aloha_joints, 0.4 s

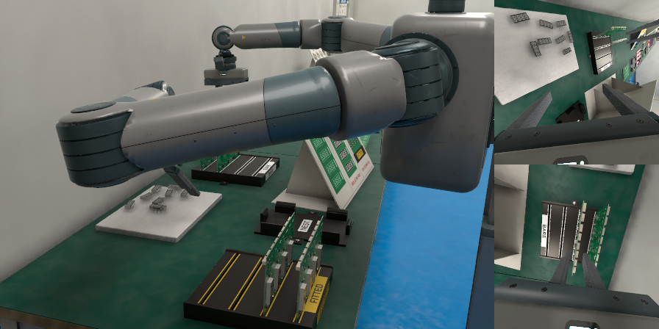R joints 95 42 -97 72 -85 91 -70, 706 -371 153, -6 -1 -100, 98 16 -6, 30. L joints 78 44 -86 114 -81 48 -116, 550 27 144, 1 -71 -71, 2 -71 71, 128. Torso joints 668. Base. Camera -68 1005 516, 44 -85 -30, -89 -46 1
[1.364, 0.768, -1.498, 1.988, -1.421, 0.834, -2.026, 1.00, 1.652, 0.742, -1.690, 1.262, -1.477, 1.581, -1.219, 0.23, 0.668, 0.000, 0.000, 0.000]

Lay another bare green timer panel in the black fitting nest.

[1.364, 0.768, -1.498, 1.989, -1.422, 0.834, -2.026, 1.00, 1.614, 0.750, -1.694, 1.273, -1.495, 1.541, -1.217, 0.23, 0.668, 0.000, 0.000, 0.000]
